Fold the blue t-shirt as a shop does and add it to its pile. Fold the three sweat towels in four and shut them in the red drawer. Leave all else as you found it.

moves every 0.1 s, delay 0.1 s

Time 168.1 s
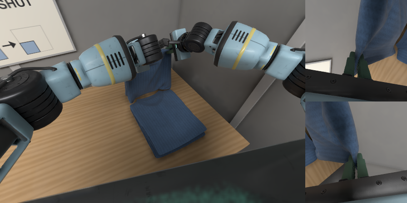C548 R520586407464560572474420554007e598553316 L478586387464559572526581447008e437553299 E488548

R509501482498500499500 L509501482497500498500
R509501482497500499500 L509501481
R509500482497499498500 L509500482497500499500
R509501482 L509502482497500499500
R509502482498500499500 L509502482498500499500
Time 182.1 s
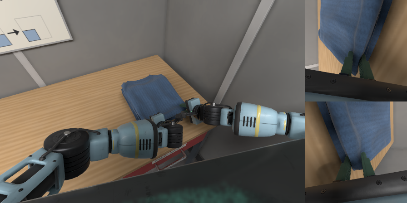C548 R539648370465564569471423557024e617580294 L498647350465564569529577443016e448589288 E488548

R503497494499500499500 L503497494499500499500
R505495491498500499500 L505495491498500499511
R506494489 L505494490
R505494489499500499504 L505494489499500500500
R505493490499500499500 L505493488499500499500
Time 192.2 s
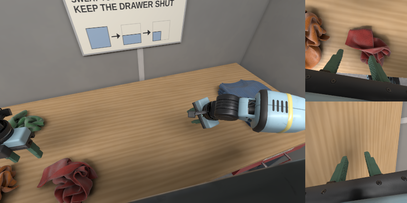C544 R545629358474582552463442573040e623565293 L395619306500600500598500520061e357562237 E488544

B498535507
B498534507
B499533506
B499532506
B499531506
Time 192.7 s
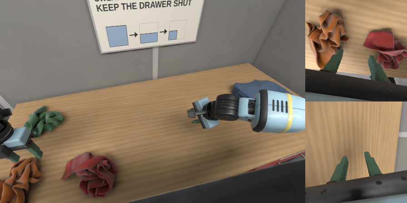C544 R545629358474582552463442573040e623565293 L395619306500600500598500520061e357562237 E488544

B499529506
B499527505
B498526505
B499525505
B499524504
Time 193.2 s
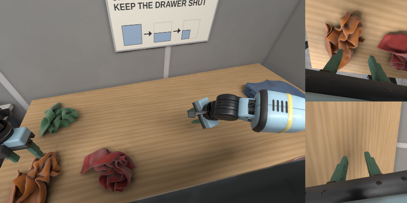C544 R545629358474582552463442573040e623565293 L395619306500600500598500520061e358562237 E488544

B499522504
B499520504
B499518504
B500516503
B500514502
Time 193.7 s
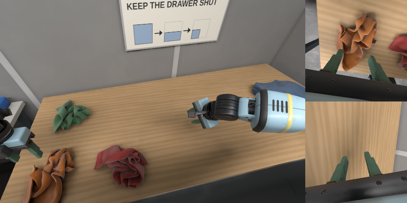C544 R545629358474582552463442573040e624565293 L395619306500600500598500520061e358562238 E488544

B500512502
B499511502
B499509502
B500507502
B500505501
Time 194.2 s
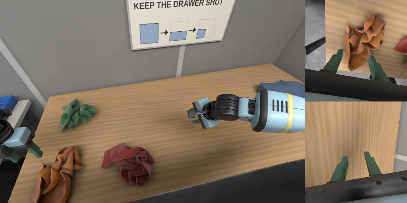C544 R546629358474582552463442573040e625565293 L395619306500600500598500520061e359562238 E488544

hold
hold
hold
E503501
E521506
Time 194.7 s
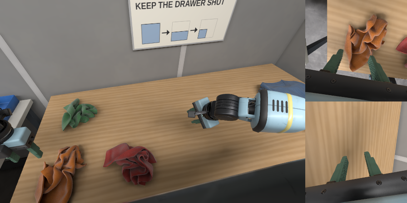C544 R545629358474582552463442573040e625565293 L395619306500600500598500520061e359562238 E488544

E548514
E571521
E574522
E555517
hold
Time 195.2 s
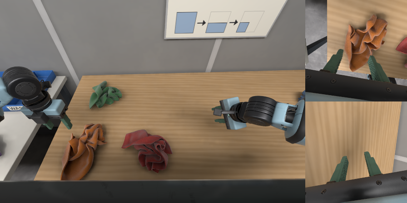C549 R582628339491582557487442580040e638563253 L423617335500600500599500489061e368560281 E506549

hold
hold
hold
hold
hold
R497500499499503501500 L504501500
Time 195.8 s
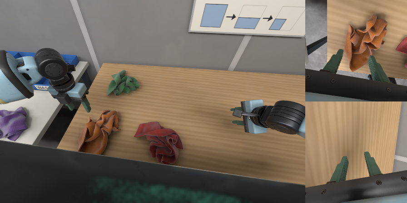C550 R586627336493582557490442581040e639562247 L428617338500600500599500485061e370560287 E508550

R493500498498507502500 L508501499500500500497
R488500496496511503500 L512502499
R485500495495513504500 L515503499
R483500495495514504500 L517503498
R484500495495515504503 L517503498500499500500
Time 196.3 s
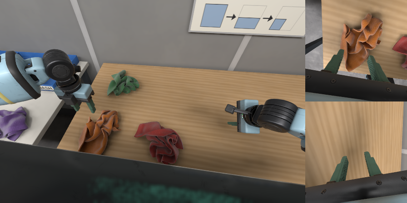C550 R579627333500586552513449585040e636565253 L435618337500600500599500485058e373562290 E508550

R484499495495515504500 L517503499
R483500494495515504500 L517503499
R483501494494515504500 L517503498
R483500494494515504500 L518503498500500500497
R484499495495514504500 L517503499500499500497
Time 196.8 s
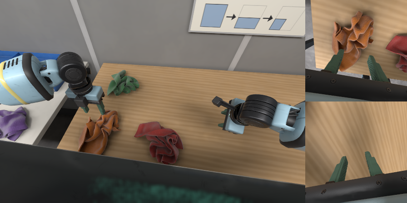C550 R571627331506590543538458582043e630570262 L444620337500600500599500486055e379564295 E508550

R483500494495514504500 L517503499
R483500494495515504500 L517502498
R483500494495515504503 L517502498
R483500495495515504500 L517503499
R483500495495515504500e486504514 L517503499
